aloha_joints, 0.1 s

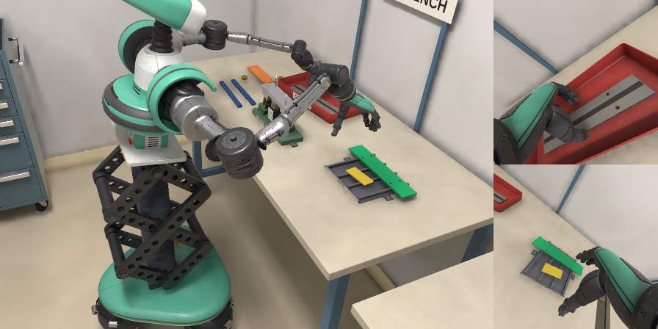R joints 86 87 -58 109 82 -75 23, 494 -401 1070, 1 0 -100, 100 0 1, 96, tips 15 -12 123, 21 106 124, 4 106 125, -13 107 122, -28 104 102. L joints 95 22 -95 58 61 -59 55, 719 135 893, 0 -1 -100, -99 -16 0, 59, tips 15 -7 125, 24 -81 126, 6 -81 126, -10 -42 56, -22 -41 51. Torso joints 228. Base. Camera -258 -1314 1750, 34 74 -58, 92 -40 2
[1.654, 0.383, -1.651, 1.013, 1.057, -1.027, 0.969, 0.62, 0.015, -0.007, 0.125, 0.024, -0.081, 0.126, 0.006, -0.081, 0.126, -0.010, -0.042, 0.056, -0.022, -0.041, 0.051, 1.505, 1.521, -1.009, 1.911, 1.432, -1.301, 0.397, 1.00, 0.015, -0.012, 0.123, 0.021, 0.106, 0.124, 0.004, 0.106, 0.125, -0.013, 0.107, 0.122, -0.028, 0.104, 0.102, 0.228, 0.000, 0.000, 0.000]

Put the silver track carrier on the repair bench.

[1.682, 0.390, -1.630, 1.030, 1.071, -1.067, 0.952, 0.69, 0.015, -0.005, 0.125, 0.024, -0.087, 0.126, 0.006, -0.087, 0.126, -0.010, -0.041, 0.062, -0.021, -0.041, 0.055, 1.505, 1.521, -1.009, 1.911, 1.432, -1.301, 0.396, 1.00, 0.015, -0.012, 0.123, 0.021, 0.106, 0.124, 0.004, 0.106, 0.125, -0.013, 0.107, 0.122, -0.028, 0.104, 0.102, 0.228, 0.000, 0.000, 0.000]
